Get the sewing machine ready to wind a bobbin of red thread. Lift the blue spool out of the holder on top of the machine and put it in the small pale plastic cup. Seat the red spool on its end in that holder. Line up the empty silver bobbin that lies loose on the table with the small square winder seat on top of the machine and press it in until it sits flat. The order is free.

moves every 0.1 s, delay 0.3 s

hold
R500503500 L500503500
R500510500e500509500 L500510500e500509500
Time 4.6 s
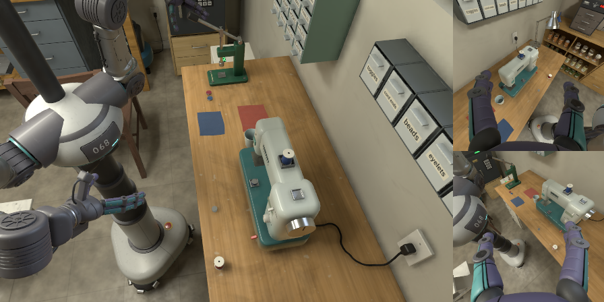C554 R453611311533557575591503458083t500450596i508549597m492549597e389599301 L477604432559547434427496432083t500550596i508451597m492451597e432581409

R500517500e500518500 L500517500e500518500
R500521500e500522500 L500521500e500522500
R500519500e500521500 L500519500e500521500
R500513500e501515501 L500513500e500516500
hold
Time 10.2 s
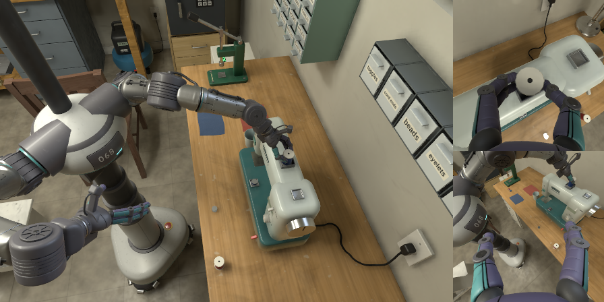C554 R453621311533557575591503458083t500450596i508549597m492549597e389609301 L545669371562574476464500407026t500520596i508482597m492482597e465620382

hold
L500499500
L500494500
L500489500
L500485500
L497483500
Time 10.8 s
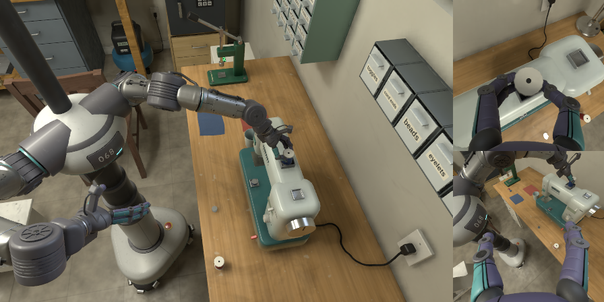C554 R453621311533557575591503459083t500450596i508549597m492549597e389609301 L545669371562574476464500407025t500518595i508482597m492483597e465620382

L486487500
L472492501500499501500e477479499
L460495502e469470505
L453498505500498500500e464468510
L450502511
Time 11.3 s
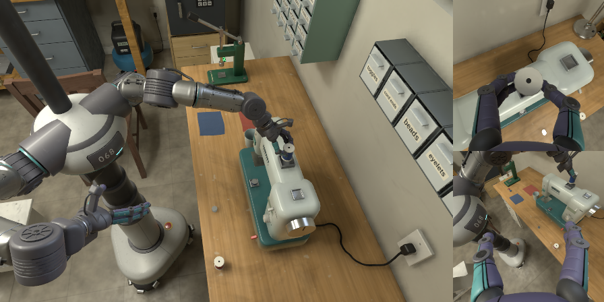C554 R453621311533557575591503459083t500450596i508549597m492549597e389609301 L541662371562574476464500407025t500518595i508482597m492483597e459614381

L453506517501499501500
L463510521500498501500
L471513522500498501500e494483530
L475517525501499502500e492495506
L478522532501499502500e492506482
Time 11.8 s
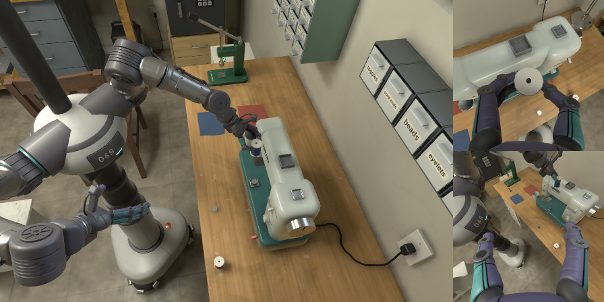C554 R453621311533557575591503459083t500450596i508549597m492549597e389609301 L517662376563575478467500406025t500518595i508482597m492483597e443599392

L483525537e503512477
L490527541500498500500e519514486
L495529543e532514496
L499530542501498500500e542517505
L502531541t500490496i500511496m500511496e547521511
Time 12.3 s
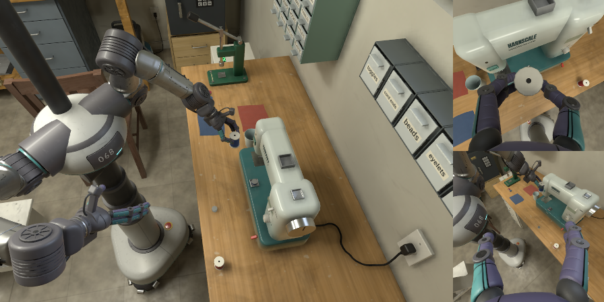C554 R453621311533557575591503458083t500450596i508549597m492549597e389609301 L505673392561576480469500405025t500518595i508482597m492483597e444601388

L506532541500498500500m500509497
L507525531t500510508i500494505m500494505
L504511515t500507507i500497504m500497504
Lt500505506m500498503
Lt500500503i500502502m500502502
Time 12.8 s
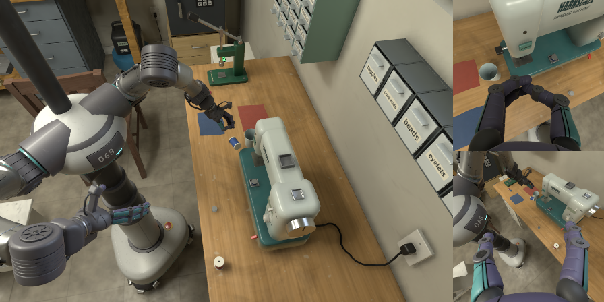C554 R453621311533557575591503458083t500450596i508549597m492549597e389609301 L506690415562576482473500404000t500499589i508498592m492499593e467612394

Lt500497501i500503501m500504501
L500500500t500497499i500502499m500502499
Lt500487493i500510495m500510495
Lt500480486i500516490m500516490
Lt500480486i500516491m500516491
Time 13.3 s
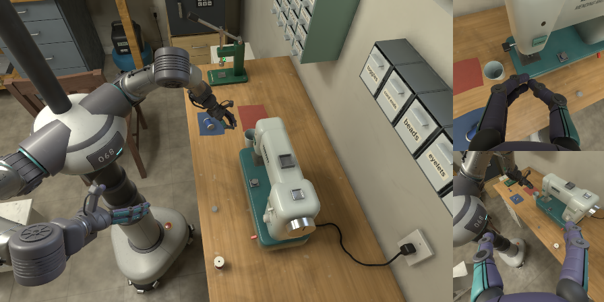C554 R453621311533557575591503459083t500450596i508549597m492549597e389609301 L506691416562576482473500404000t500504596i508496597m492497597e468612395

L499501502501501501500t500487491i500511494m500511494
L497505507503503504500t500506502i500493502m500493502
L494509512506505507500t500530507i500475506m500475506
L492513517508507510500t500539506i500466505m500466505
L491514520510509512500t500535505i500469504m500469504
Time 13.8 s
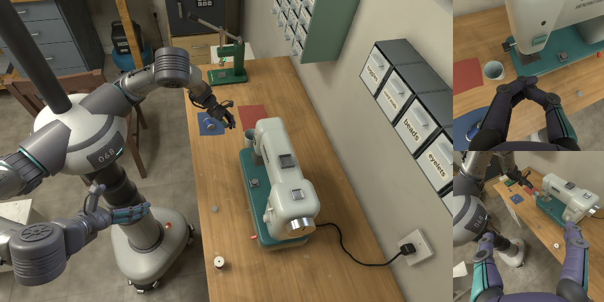C554 R453621311533557575591503459083t500450596i508549597m492549597e389609301 L506691417561577482472500404000t500492590i508505592m492506592e468612395

L490515522511509513500t500523500i500477500m500476500
L489515522511509513500
L489515522511509513500
L489515522510509513500t500502499
L489515522510509513500
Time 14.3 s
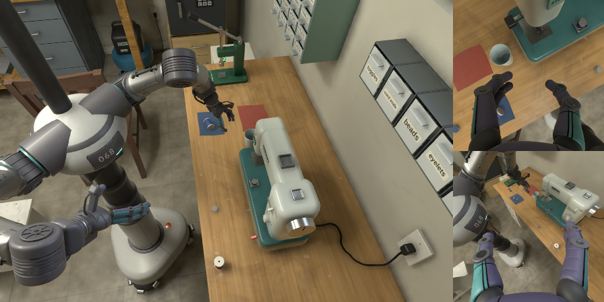C554 R453621311533557575591503458083t500450596i508549597m492549597e389609301 L501699427541590489457509410049t500531597i508471598m492471598e474617399

L489515522511510513500
L490515522511510512500
L490516522511509512500
L490516521511509513500
L490516521510509513500e509527497
